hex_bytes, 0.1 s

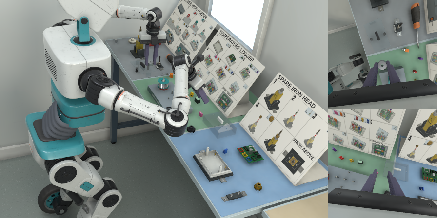R 272 1040 1564, 48 83 28, 51 0 -86, 39. L 27 1056 1879, 0 100 1, 96 0 29, 30. Base. Camera 1172, 5 58 81, 100 -9 0

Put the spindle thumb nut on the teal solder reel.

800800800800800800B1D6F884C7E27FD80278CD7C800800800
